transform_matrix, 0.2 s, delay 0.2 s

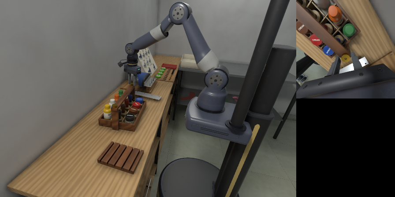R 562 -43 159, 0 0 -100, 95 -31 0, 35. Base. Camera 121 884 564, 29 -84 -45, -93 -35 5
matrix: 0.311 0.950 -0.005 0.562 0.950 -0.312 -0.002 -0.043 -0.003 -0.004 -1.000 0.159; gripper: 0.035
base: 0.000 0.000 0.000

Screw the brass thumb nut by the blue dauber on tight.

matrix: -0.515 0.857 -0.005 0.563 0.857 0.515 -0.005 -0.042 -0.002 -0.007 -1.000 0.159
